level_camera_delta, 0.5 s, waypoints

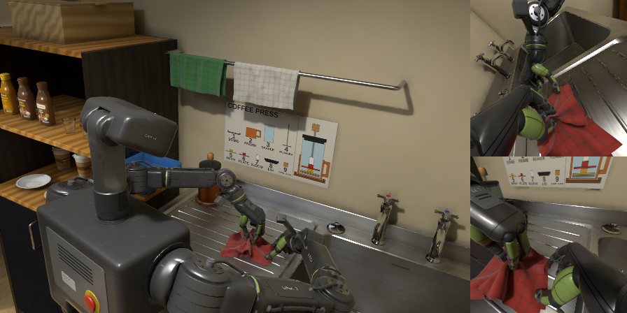R 160 818 1109, -57 79 23, 36 -1 93, 35, tips 17 12 125, 16 79 125, 6 44 69, -10 40 61, -21 40 55. L 88 791 1134, 0 100 0, -94 0 33, 0, tips 18 -38 123, 25 -53 126, 5 -49 124, -10 -42 57, -22 -41 52. Base. Camera 832, 2 40 92, 100 -4 0

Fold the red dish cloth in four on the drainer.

R508502494499501499496t498502500i499498500m500500502r499500502l500500502 L489484503500500500541t497520501i499478499m501474501r500502509l501502507 B500500500
